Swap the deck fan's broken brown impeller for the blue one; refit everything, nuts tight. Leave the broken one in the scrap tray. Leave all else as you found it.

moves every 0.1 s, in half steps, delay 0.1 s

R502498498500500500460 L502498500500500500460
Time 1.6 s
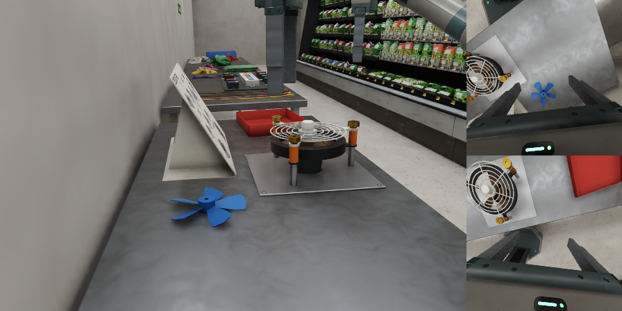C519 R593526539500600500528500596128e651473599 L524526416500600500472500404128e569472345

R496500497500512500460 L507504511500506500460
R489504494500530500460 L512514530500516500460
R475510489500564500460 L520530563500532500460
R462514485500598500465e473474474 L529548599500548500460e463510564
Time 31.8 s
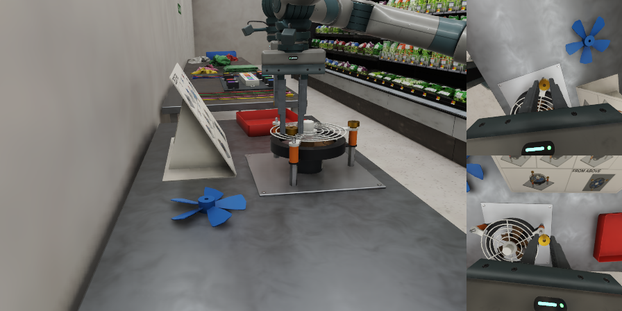C519 R533553518500600500518500598029e601493570 L532559450500600500400500509027e565458378

R521520541500630500500 L462606392e453612397
R523528541500636500500 L464616394e452636391
R520540543500642500500 L468614409e461626412
R522554543500642500500 L477606432e471614434
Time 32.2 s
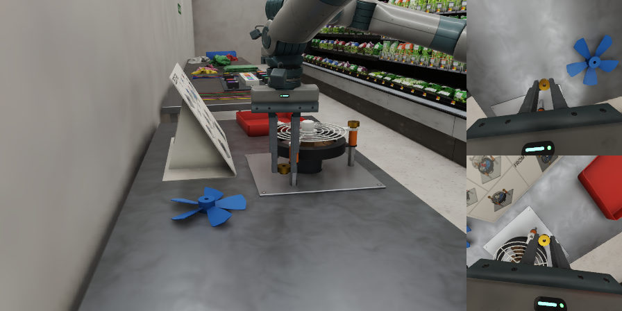C519 R536558525500600500580500560029e605492575 L526577433501600500400501510027e559477361

R524568546500644500500 L487586460e477588463
R524580546500644500500 L496564481
R524588546500642502500 L501540494
R522594543500638502500 L502524498
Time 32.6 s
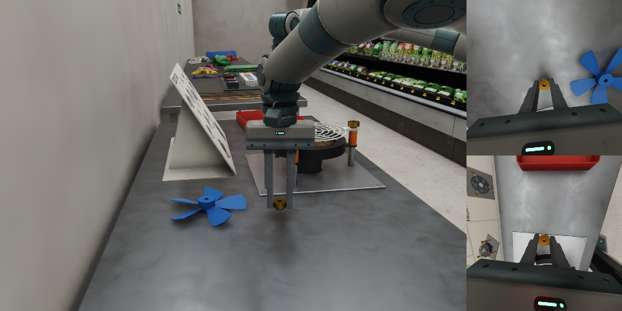C519 R539571533500600500598500483029e609495581 L524590428500600500400500510027e556488356

R519596537500614502500
R515592526500586500500
R510576515500552500500
R505558507e496526501
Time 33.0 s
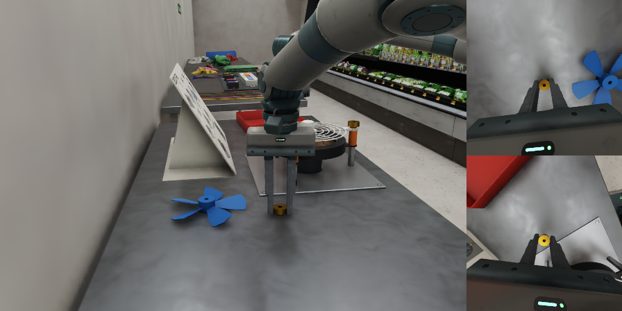C519 R541586538500600500575500434029e611502584 L524591428500600500400500510027e556489356

R504536503
R502522500
hold
hold
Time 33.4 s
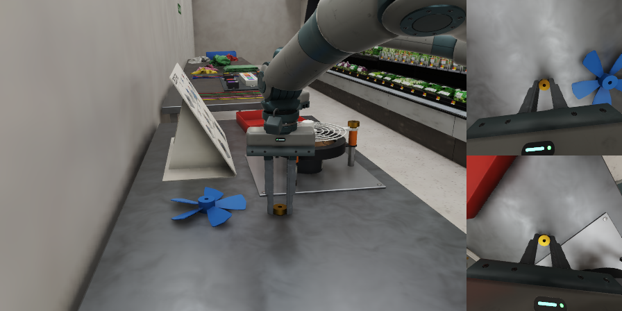C519 R542591538500600500572500431029e611504584 L524591428500600500400500510027e556489356

hold
hold
R502498500500500500516 L502498500500500500518
hold
hold
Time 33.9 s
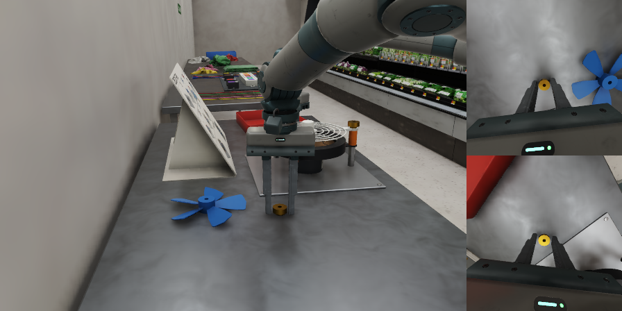C519 R542591538500600500572500431045e611504584 L524591428500600500400500510045e556489356

hold
R502488498 L502488500
R502468498 L502468500
R509436491500514500500 L503444504500514502500
R521402479500536500500 L508422513500536502500
